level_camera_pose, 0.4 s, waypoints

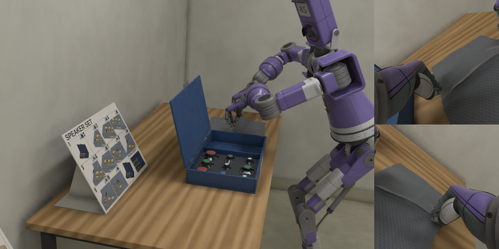R 315 711 2342, 0 100 0, -97 0 23, 0, tips 15 36 125, 20 50 125, 4 52 126, -12 47 121. L 265 712 2132, 0 100 0, 97 0 -23, 0, tips 13 -43 123, 20 -48 125, 5 -48 125, -12 -47 122. Base. Camera 771, 1 32 95, 100 -4 0
R579678835500600500403500523000t500500500i500500500m500500500r500500500 L566678783500600500597500477000t500500500i500500500m500500500r500500500 B500500500

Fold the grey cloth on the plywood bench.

R579677835500600500403500523000t504531486i498481491m500489494 L566677783500600500597500477000t504483492i500510495m499504498r500496500
